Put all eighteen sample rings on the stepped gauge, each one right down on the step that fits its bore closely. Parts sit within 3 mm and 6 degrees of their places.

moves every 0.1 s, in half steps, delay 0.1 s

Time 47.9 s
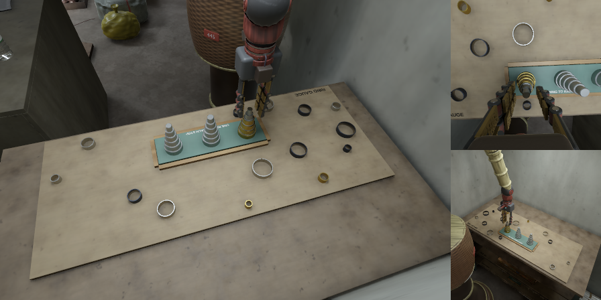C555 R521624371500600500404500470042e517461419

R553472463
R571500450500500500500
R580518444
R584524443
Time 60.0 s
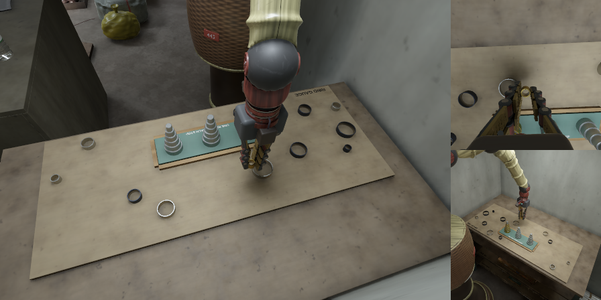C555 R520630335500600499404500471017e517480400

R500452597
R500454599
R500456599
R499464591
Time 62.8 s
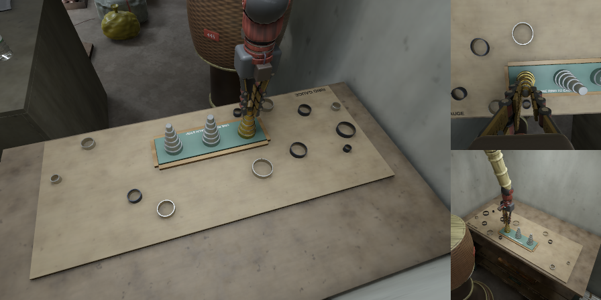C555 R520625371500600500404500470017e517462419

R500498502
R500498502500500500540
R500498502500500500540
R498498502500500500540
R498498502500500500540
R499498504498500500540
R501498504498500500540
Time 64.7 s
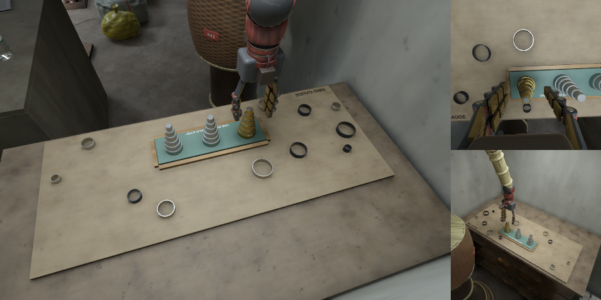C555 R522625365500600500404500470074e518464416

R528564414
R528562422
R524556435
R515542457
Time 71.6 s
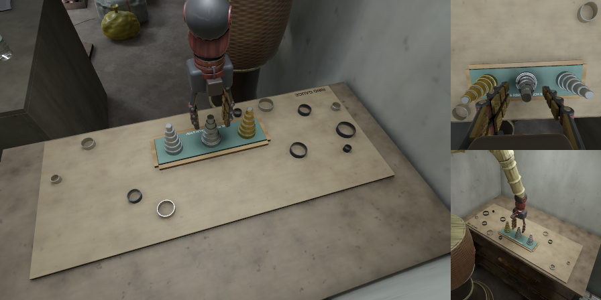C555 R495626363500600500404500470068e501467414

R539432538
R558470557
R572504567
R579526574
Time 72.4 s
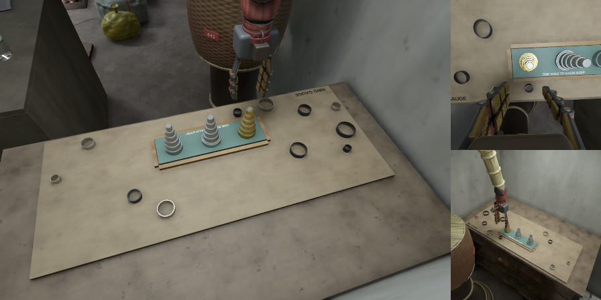C555 R521623386499600500404499470068e517456426

R570558569
R560566559
R546570543
R529566530
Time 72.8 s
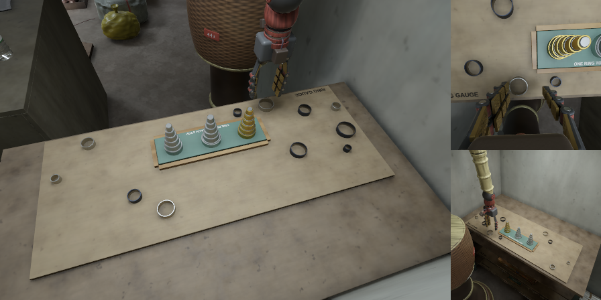C555 R535636399499600500404499471068e528463424

R515550516
R505528507
R501510504
hold
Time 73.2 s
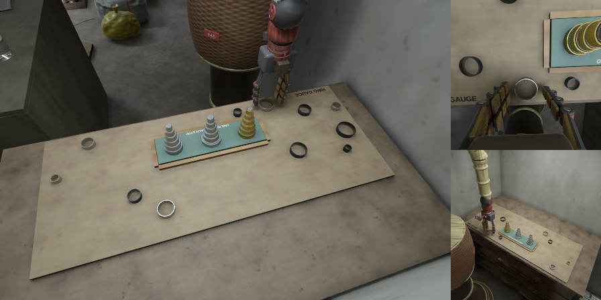C555 R538645401500600500404500471068e533472419

hold
R498508500500500500473
R498520500e504524477
R498520502e505524481
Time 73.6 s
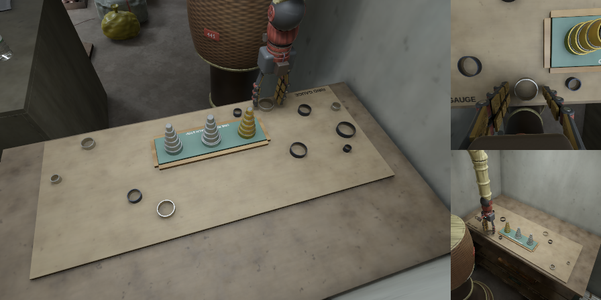C555 R538647401500600500404500471068e533474418

R500510502e505516491
R498502502e502510500
R499498504e502504500
Re502504498
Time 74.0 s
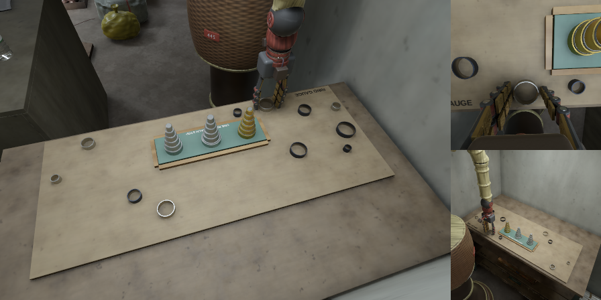C555 R538649401500600500404500470055e533477416

hold
hold
R498494500
R496478499
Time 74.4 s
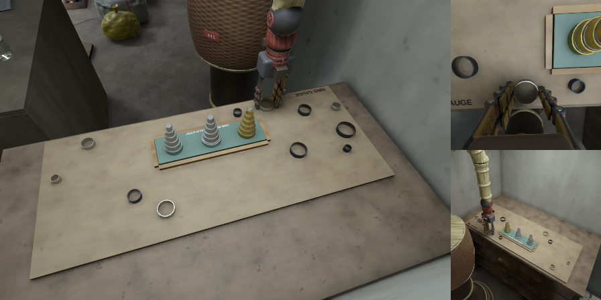C555 R538649401500600500404500471049e533477417

R493456497
R482432487
R465418473
R450418458
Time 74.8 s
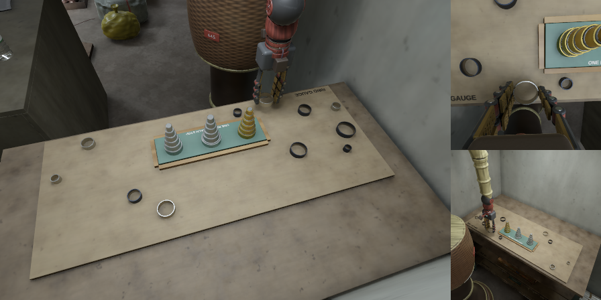C555 R535640399500600500404500470049e531470420

R441426449
R434438442
R429444439
R427450437
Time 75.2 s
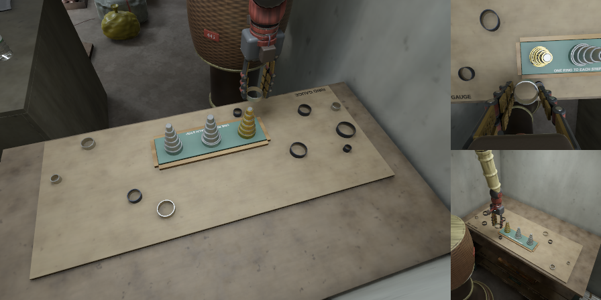C555 R523626388501600500404501470049e520459425

R427454437
R424456436
R425458438
R427470439
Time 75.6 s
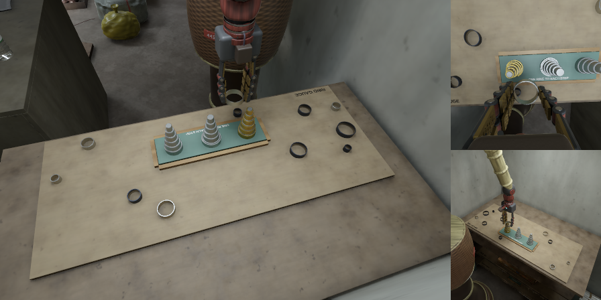C555 R507617375501600500404501470049e510456425

R434486444
R450518458
R467544473
R484566490
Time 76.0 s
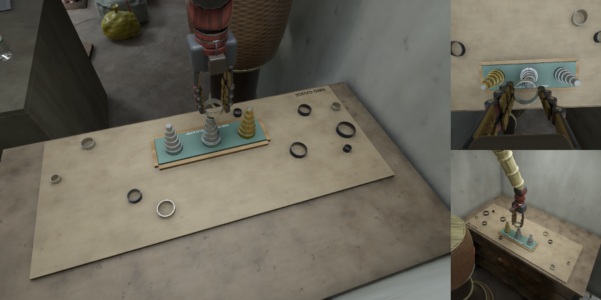C555 R495617364501600501404501471049e503458421

R494570499
R501556504
R501536504
R501516506
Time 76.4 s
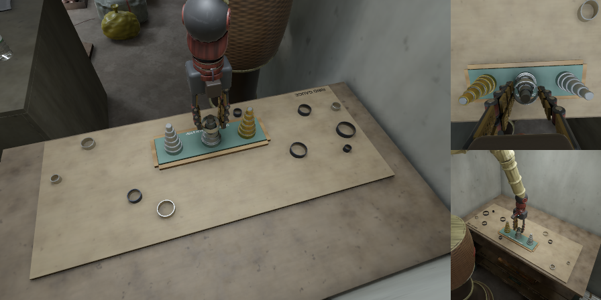C555 R494630363500600501404500471049e501468413

hold
hold
hold
R498510502
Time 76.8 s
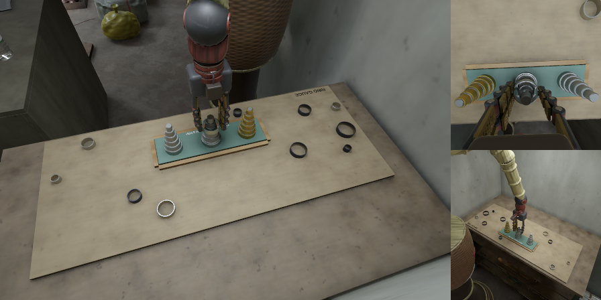C555 R494632363500600500404500471049e501470412

R498522502
R498524502
R498514502
R498508502
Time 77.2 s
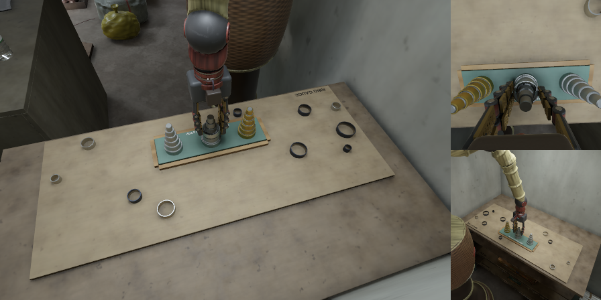C555 R494636363500600500404500471049e501473410

R501508504
R501508504
R501508504
R498510502
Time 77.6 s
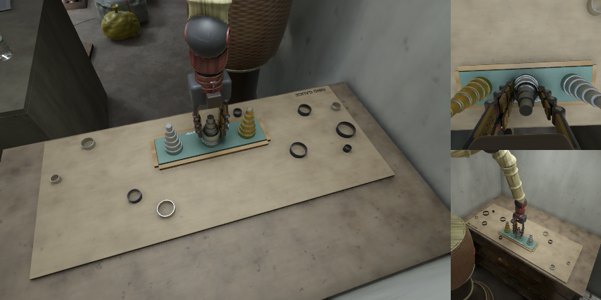C555 R494639363500600500404500471049e501475409

R498512502
R498510502
R500506502
hold
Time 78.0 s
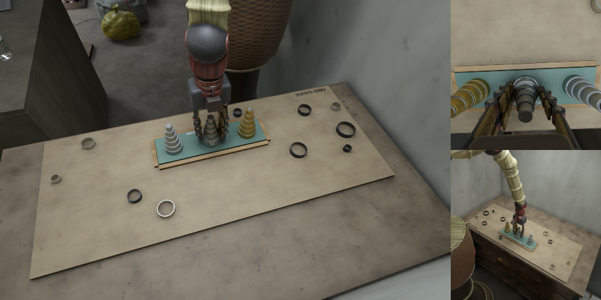C555 R494642363500600500404500471049e500477408

R499498504
R499498504
hold
R501498504500500500511
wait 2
R498498502
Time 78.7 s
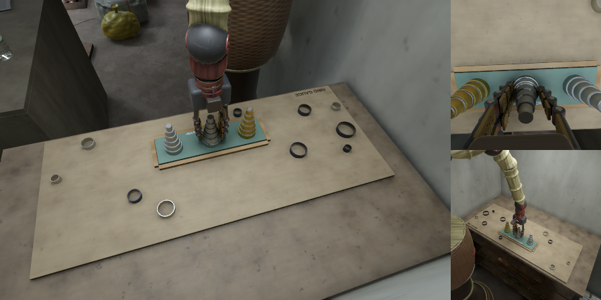C555 R494642363500600500404500471049e500477408

hold
hold
R500492502
R501476504
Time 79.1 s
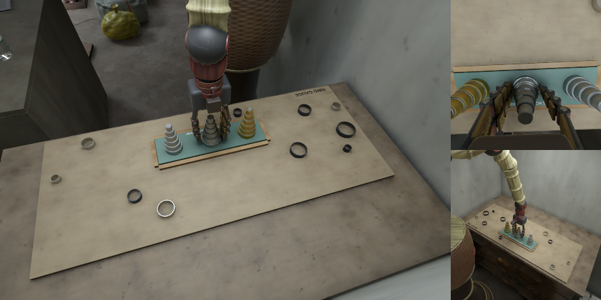C555 R494642363500600500404500471060e500478407

R501454504
R498424502
R498404500
R495402493
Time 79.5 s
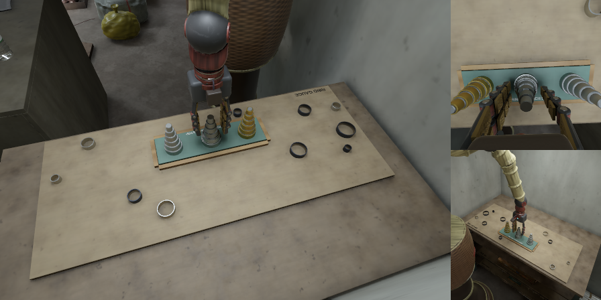C555 R494634363500600500404500471060e501471412

R489414484
R479446461
R472478440
R463516425
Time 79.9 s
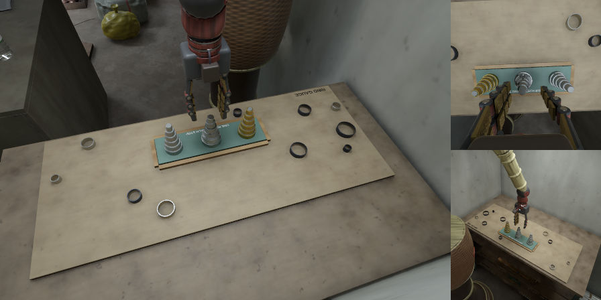C555 R492617359500600500404500471060e501461418

R460534417
R458546418
R458546420
R458548420
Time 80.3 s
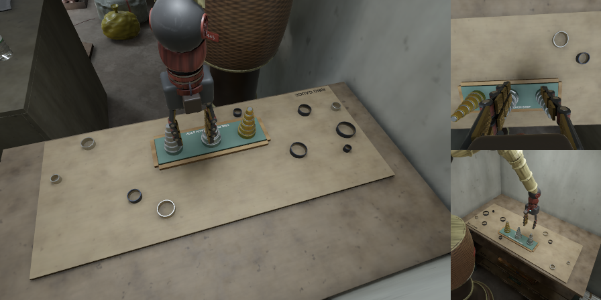C555 R484623342500600501404501471060e496472407

R460548419
R460550417
R460550419
R464548429
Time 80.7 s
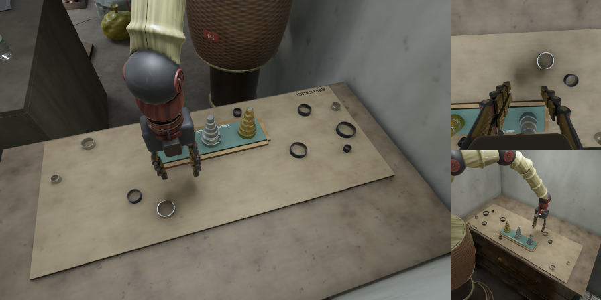C555 R475634325500600502404501471060e491489397

R470542440
R479532459
R486522476
R492508491
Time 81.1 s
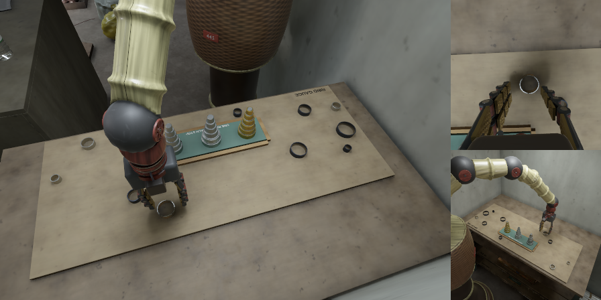C555 R469644311500600502404501471060e488506390

R498500498
hold
hold
hold
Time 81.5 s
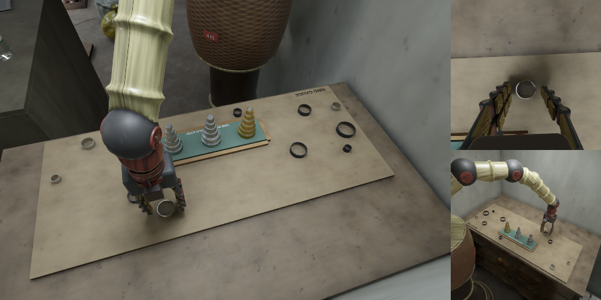C555 R468645310500600501404500471060e487508389

hold
R499508504498500500473
R499518504
R501520504500500500500
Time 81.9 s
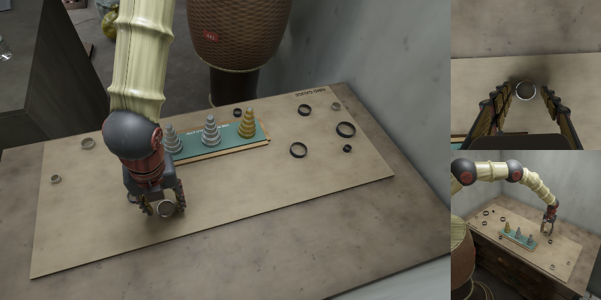C555 R468647310500600500404500471060e487509389

R500510502
R500502502
hold
hold
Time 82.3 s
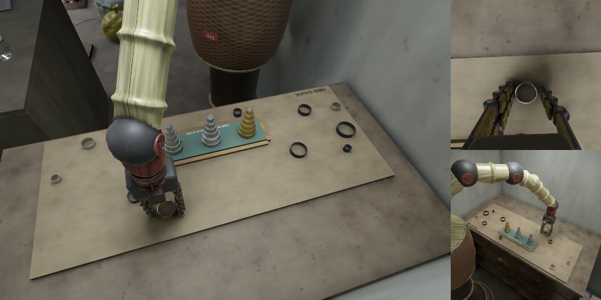C555 R468650310500600500404500471048e487512388

hold
hold
R498492502
R501476506
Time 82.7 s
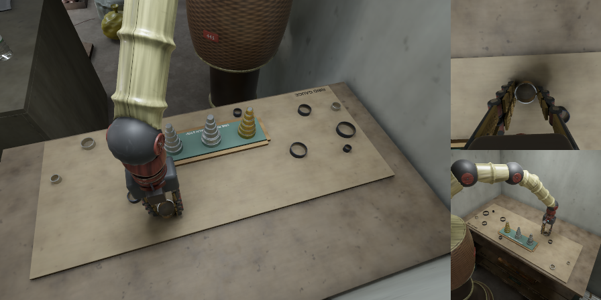C555 R468650310500600500404500471042e487512388

R502456510
R510430523
R517414540
R526412559
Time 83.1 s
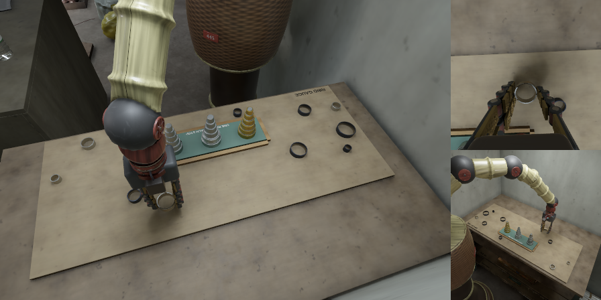C555 R469640312500600499404500471042e488504391

R532424572
R538440583
R539450587
R541458590
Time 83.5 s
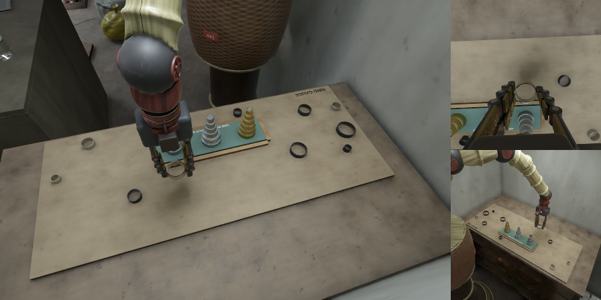C555 R477626327500600499404499471042e492483400

R542460592
R544464596
R542466594
R541468590
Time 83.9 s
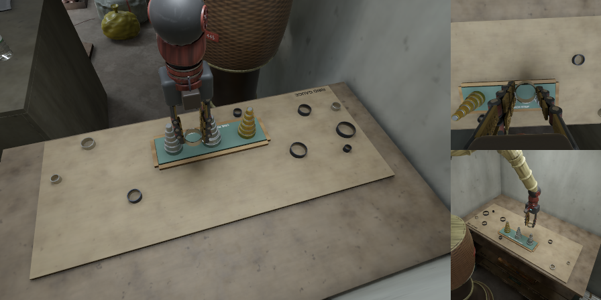C555 R486618346499600499404499471042e497469411

R538474585
R530492568
R520514547
R510540525
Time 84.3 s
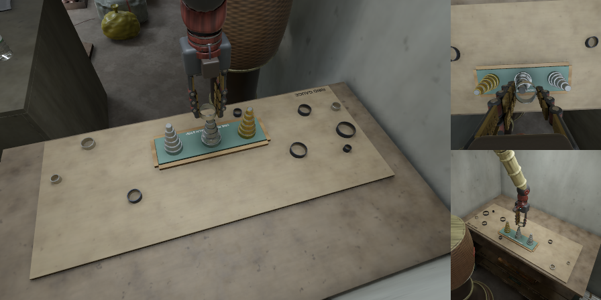C555 R493615361500600499404499471042e502459420

R504558510
R501554504
R498536502
R499514504
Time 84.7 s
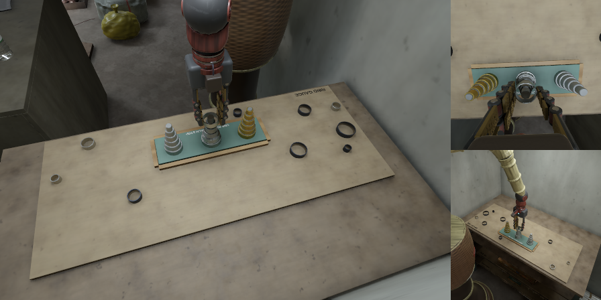C555 R494626363500600501404500471042e501465415

hold
hold
hold
R500512502
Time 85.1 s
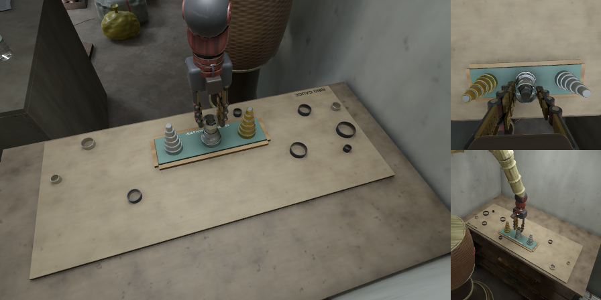C555 R494628363500600500404500471042e501467415

R500524502
R499526504
R498514502
R498508502
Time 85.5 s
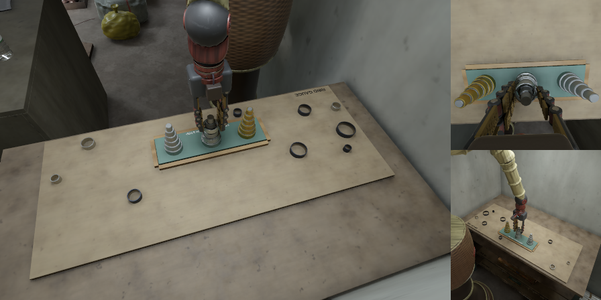C555 R494632363500600500404500471042e501470412

R500506502
R501506504
R501508504
R499510504
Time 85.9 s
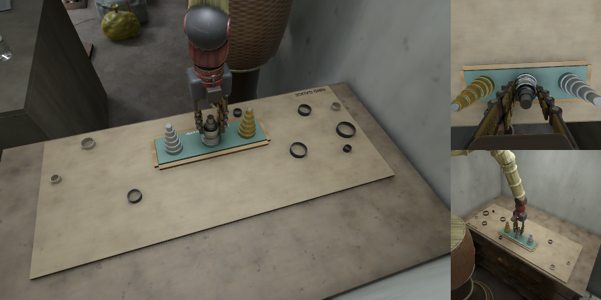C555 R494634363500600500404500471042e501472411

R498512502
R498510502
R498508502
hold
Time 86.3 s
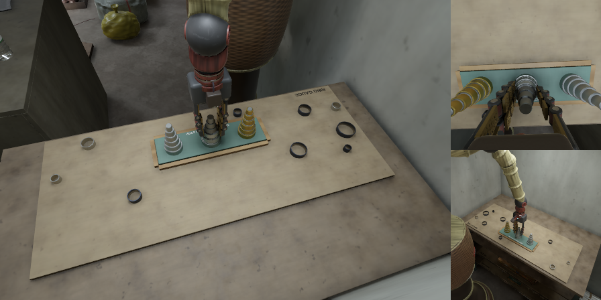C555 R494637363500600500404500471042e501474410

hold
R501498504500500500511
hold
hold
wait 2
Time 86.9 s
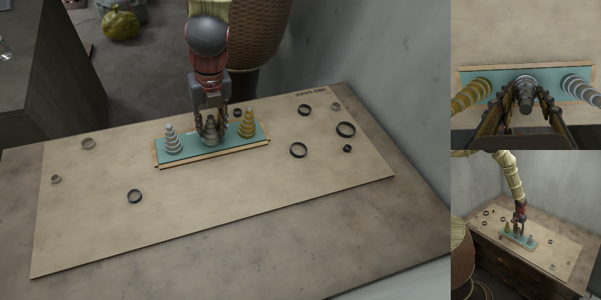C555 R494638363500600500404500471043e501474410

hold
R498492502
R498474502
R498450502
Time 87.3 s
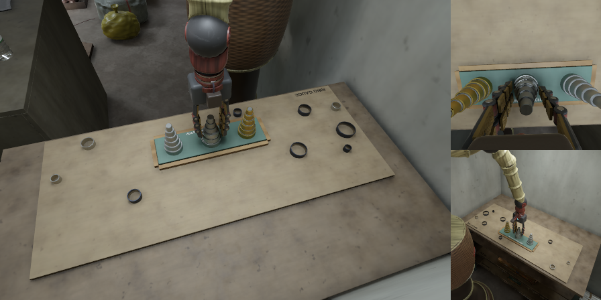C555 R494638363500600500404500471053e501474410

R498418502
R494398503
R478400500
R458418501
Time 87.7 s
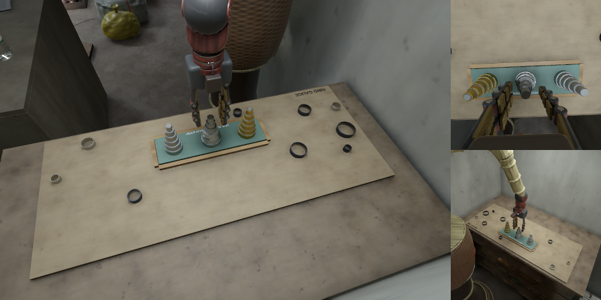C555 R494623363500600500404500471053e501464417

R427452498
R402482494
R390506494
R388516494
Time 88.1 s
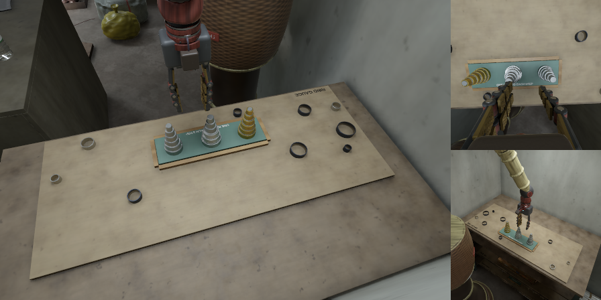C555 R480613362500600500404500471053e495458422

R388520496
R389520500
R388520498
R386520497
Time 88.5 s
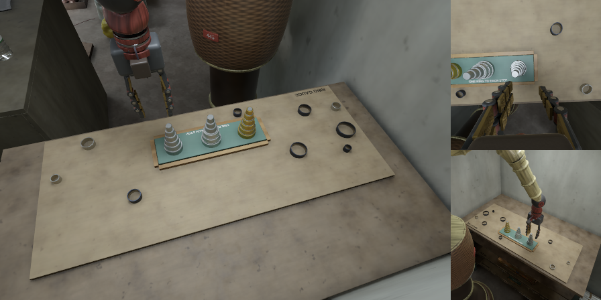C555 R457617361501600501404501471053e482464420

R386522497
R388522496
R390528496
R392534496
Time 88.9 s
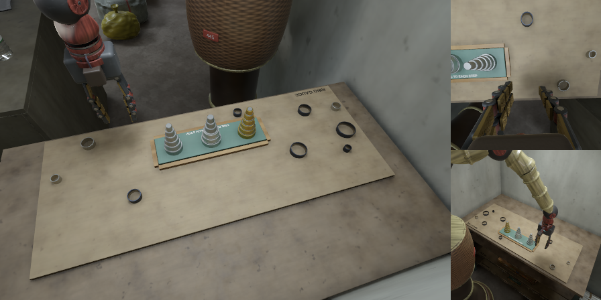C555 R434622360501600501404501471053e468472418

R398546499
R408556497
R427568498
R449572500
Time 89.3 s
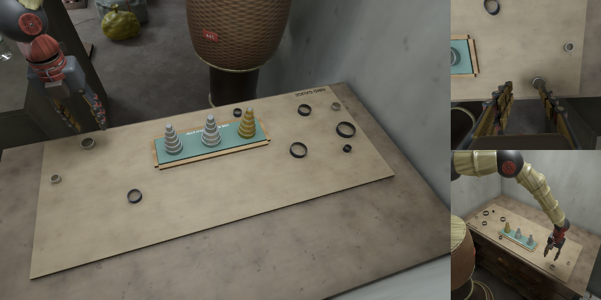C555 R412631359501600501404501471053e455485416

R476560500
R492540501
R502518502
R502504502
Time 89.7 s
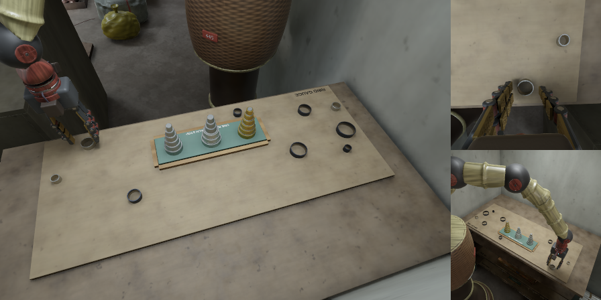C555 R405644359501600501404501471053e450497414

hold
hold
hold
hold
R502496502
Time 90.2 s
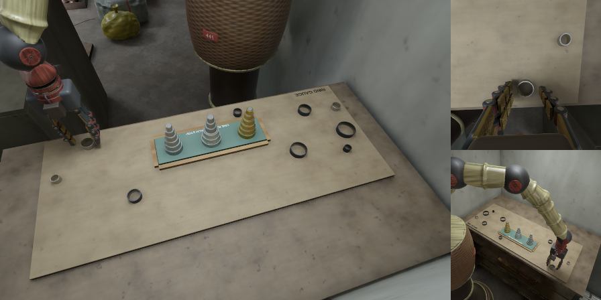C555 R405645359500600500404500471053e449497414

R504496501
hold
hold
hold
R500510502500500500473
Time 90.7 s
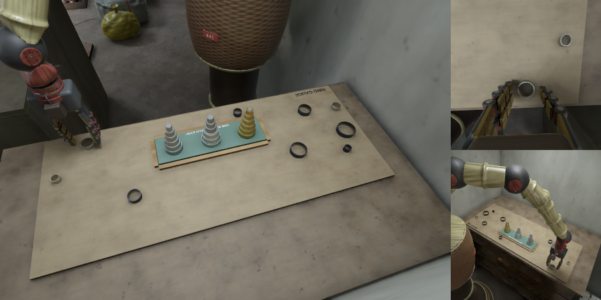C555 R405645359500600500404500471053e450497414

R502520500
R502520502
R500510500
hold
